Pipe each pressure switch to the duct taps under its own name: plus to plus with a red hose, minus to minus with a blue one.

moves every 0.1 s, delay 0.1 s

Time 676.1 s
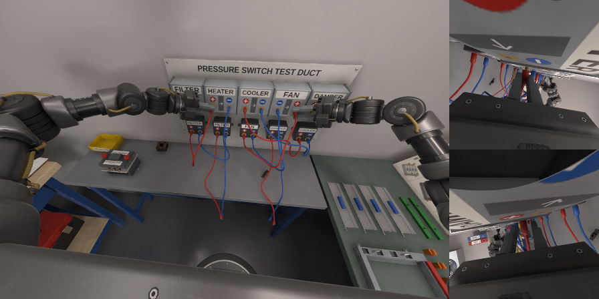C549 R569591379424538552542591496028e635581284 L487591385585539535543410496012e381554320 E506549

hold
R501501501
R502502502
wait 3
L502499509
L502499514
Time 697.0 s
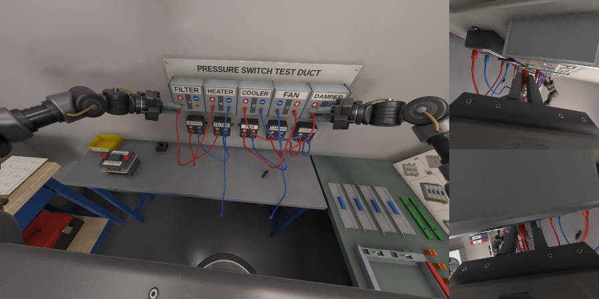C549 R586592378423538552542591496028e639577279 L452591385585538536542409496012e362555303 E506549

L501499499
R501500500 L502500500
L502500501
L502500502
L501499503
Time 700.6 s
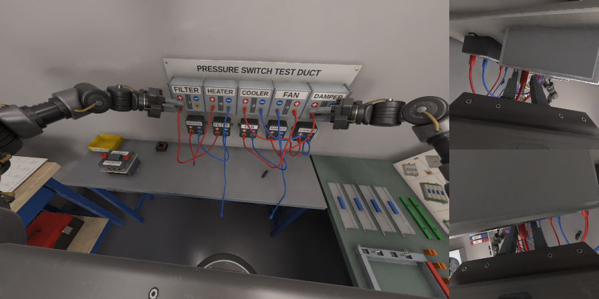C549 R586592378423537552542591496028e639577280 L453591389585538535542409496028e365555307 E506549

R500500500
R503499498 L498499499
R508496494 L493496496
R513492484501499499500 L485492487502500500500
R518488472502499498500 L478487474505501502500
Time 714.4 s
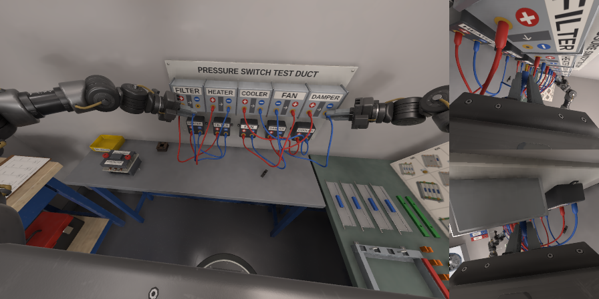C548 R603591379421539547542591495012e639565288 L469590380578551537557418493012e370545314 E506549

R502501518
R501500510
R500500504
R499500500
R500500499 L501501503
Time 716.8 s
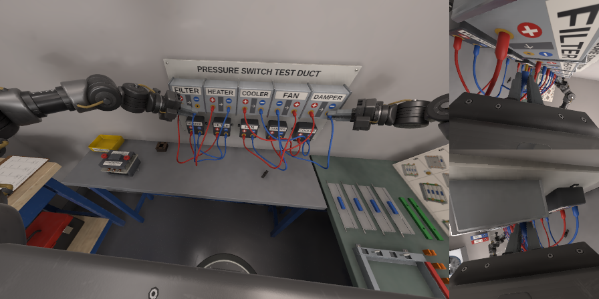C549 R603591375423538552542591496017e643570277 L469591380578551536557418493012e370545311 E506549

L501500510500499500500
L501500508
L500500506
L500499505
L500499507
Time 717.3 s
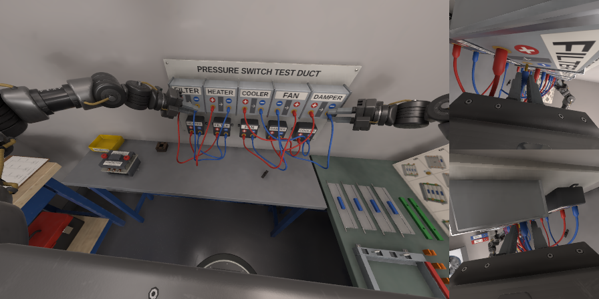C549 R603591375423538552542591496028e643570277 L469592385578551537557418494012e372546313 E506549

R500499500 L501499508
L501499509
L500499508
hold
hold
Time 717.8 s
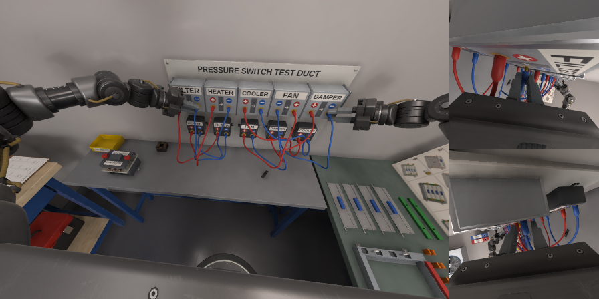C549 R603591376423538552542591496028e643570278 L470592387578552535557418494012e374546316 E506549

hold
hold
hold
R500502502
hold
R500502502
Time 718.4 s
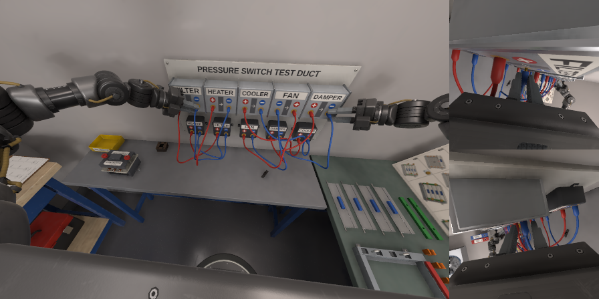C549 R603591376423538552542591496028e643570278 L470592387578552536557418494012e374546315 E506549

hold
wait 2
L500499509
L500499515
L501499521
L502499525
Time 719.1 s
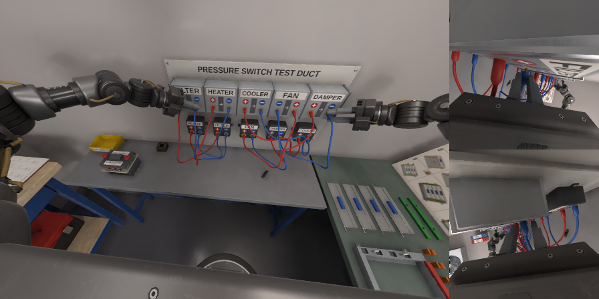C549 R603591376423538552542591496028e643570279 L470592388578552534557418494012e376546317 E506549

L502499527
L502499529
R502505507
L502499524
L501499517e499498499
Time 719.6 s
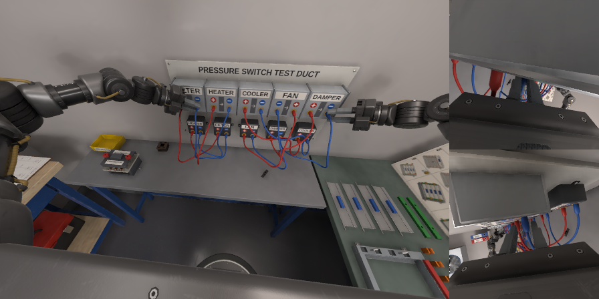C548 R603590376423538552542591496028e643570280 L471592392578553532557418494012e379546321 E506549

L500499509e494496495
L500499503e491498493
R500502504 L499499498
R499500501
L500499498
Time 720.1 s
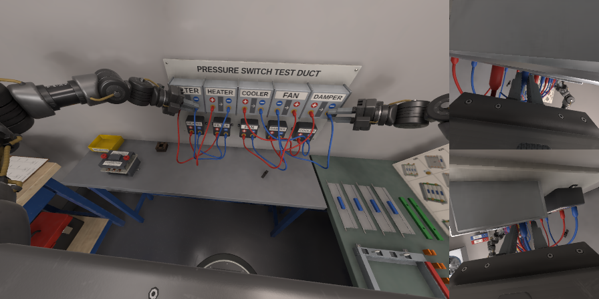C549 R603591375423538552542591496028e643569277 L470591388578552535557418494012e375545315 E506549

R499499499 L499499498
R499500500
hold
L500499499500500500500 B500500500
hold
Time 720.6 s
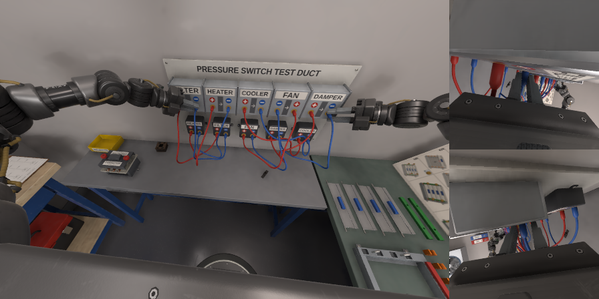C549 R603592376423538552542591496028e642570277 L470591388578551536557418494012e375545315 E506549

hold
hold
L499499499500500500516
hold
hold
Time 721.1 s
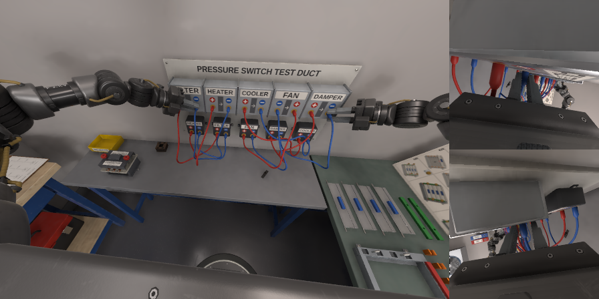C549 R603591376423538552542591496028e643570277 L470591388578552536557418494012e375545315 E506549

L500500499
R502499498 L498499498
R507497494 L493496495
R513493485 L486490487500500499500
R518486471500499499500 L478483475500500497500
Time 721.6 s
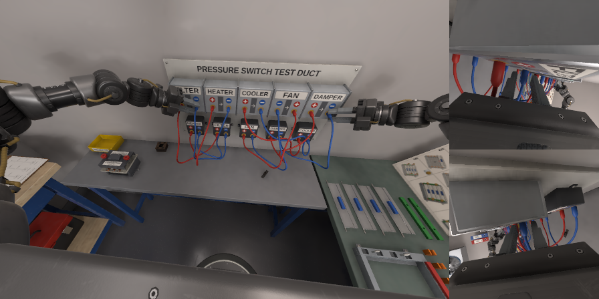C549 R604591375423538552542591496028e643569276 L469591387578552536557418494028e374545314 E506549

R519481457500499498500 L471478463500500495500
R516478444499499497500 L467477451499501494500
R510479440499498497500 L469481446498501493500e461500450
R505483447499498498500 L474486451498501494500e468503454
R501489459499499499500 L481491463499501496500e476505463
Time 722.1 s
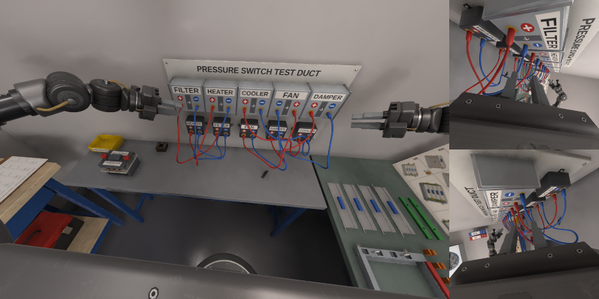C549 R612582353424541551545589495028e653566257 L455581369582545536550414495028e357544296 E506549

R499493474500499499500 L488496477e485502475
R499497486 L494499487499501499500e492502486
R500499495 L498499495e496502494
L499500499e499499498
Le500499500
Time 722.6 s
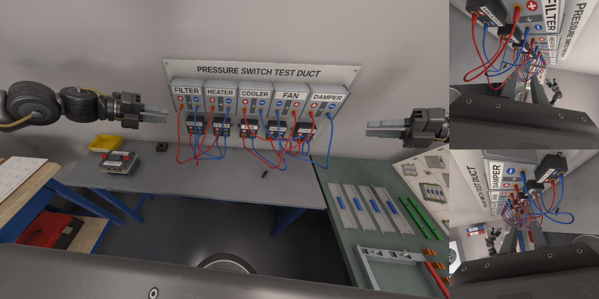C549 R612579340425543550547588496028e657562243 L449579357584542535547412496028e349546284 E506549

hold
hold
hold
hold
R500499499
hold
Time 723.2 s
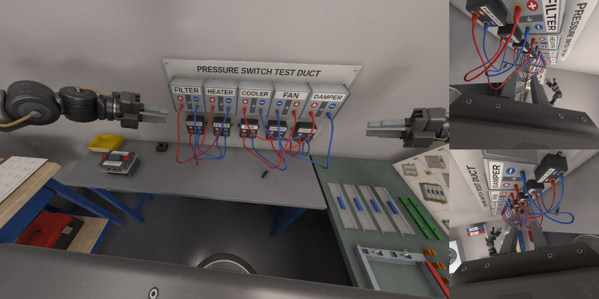C549 R612579340424543549547588496028e657562243 L449579357584542534547412496028e349546284 E506549

R499499499
hold
hold
hold
hold
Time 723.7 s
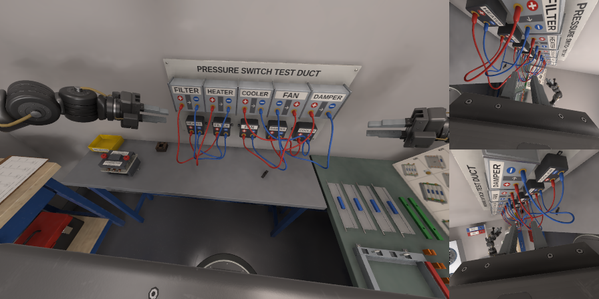C549 R612579340424543550547588496028e657562243 L449579357584543534547412496028e349546284 E506549

hold
hold
hold
hold
hold
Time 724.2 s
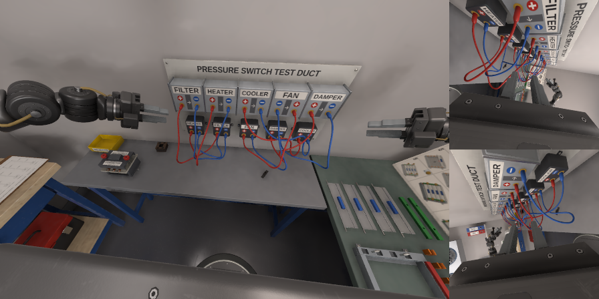C549 R612579340424543550547588496028e657562243 L449579357584543534547412496028e349546284 E506549

done
